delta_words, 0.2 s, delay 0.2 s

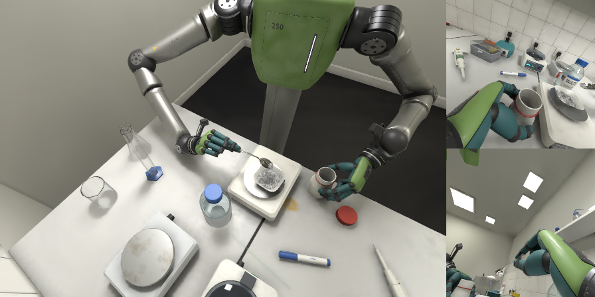R 10 530 367, 90 4 -44, -4 -98 -17, 0, tips 15 41 125, 16 53 125, 7 45 63, -11 43 56, -22 42 51. L 274 632 301, -82 56 13, 17 1 99, 57, tips 16 -11 124, 23 -81 126, 6 -84 125, -10 -43 56, -22 -42 51. Camera 1593, -4 82 57, 100 5 0

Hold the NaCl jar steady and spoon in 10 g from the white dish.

R left 6 up 21 tipnear 2 tipright 5t502511496i502488495m500500500r500500500l500500500 L right 0 close 15t501487499i500505499m500506499r500501500l500500500
